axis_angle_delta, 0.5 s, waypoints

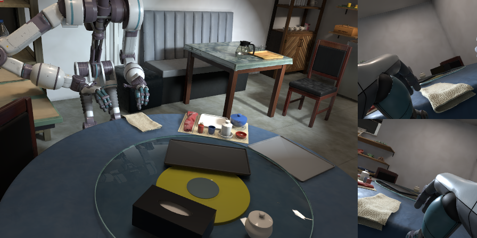R 464 -106 57, 61 35 -71, 74 7 67, 54, tips 21 21 153, 30 95 155, 5 95 155. L 441 123 33, 72 -29 -63, -66 -4 -75, 46, tips 22 -25 153, 30 -91 154, 6 -91 155. Base. Camera 2048 -608 794, -76 48 -43, 49 86 9

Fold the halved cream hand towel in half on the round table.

right position: -0.5 3.2 -1.5; rotation: 0.24 -0.46 0.86 0.5; gripper: 5.3; thumb: 0.0 0.0 0.0; index: 0.0 0.0 0.0; middle: 0.0 -0.1 0.0
left position: 0.2 -0.1 0.0; rotation: 0.82 -0.18 -0.55 0.3; gripper: 5.4; thumb: 0.0 0.5 0.0; index: 0.0 -0.6 0.0; middle: 0.0 -0.5 0.0
base: 0.0 0.0 0.0
